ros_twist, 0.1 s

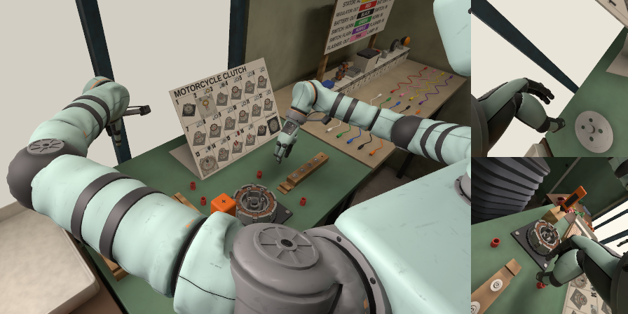R 502 -134 116, 0 0 -100, -38 92 0, 15, tips 12 20 104, 13 59 105, 5 37 62. L 669 313 205, 3 0 -100, -99 -11 -3, 40, tips 13 -13 104, 20 -66 105, 6 -65 105. Base. Camera -42 341 709, 66 -37 -65, -45 -89 6

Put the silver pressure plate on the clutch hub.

right_twist: {linear: {x: 0.000, y: 0.000, z: 0.000}, angular: {x: 0.00, y: 0.00, z: 0.00}}
right_gripper: {position: 0.015}
right_thumb: {thumb_x: 0.000, thumb_y: 0.000, thumb_z: 0.000}
right_index: {index_x: 0.000, index_y: 0.000, index_z: 0.000}
right_middle: {middle_x: 0.000, middle_y: 0.000, middle_z: 0.000}
left_twist: {linear: {x: -0.015, y: 0.025, z: -0.010}, angular: {x: -0.01, y: 0.06, z: 0.07}}
left_gripper: {position: 0.040}
left_thumb: {thumb_x: 0.000, thumb_y: 0.000, thumb_z: 0.000}
left_index: {index_x: 0.000, index_y: 0.000, index_z: 0.000}
left_middle: {middle_x: 0.000, middle_y: 0.000, middle_z: 0.000}
cmd_vel: {linear: {x: 0.000, y: 0.000}, angular: {z: 0.00}}
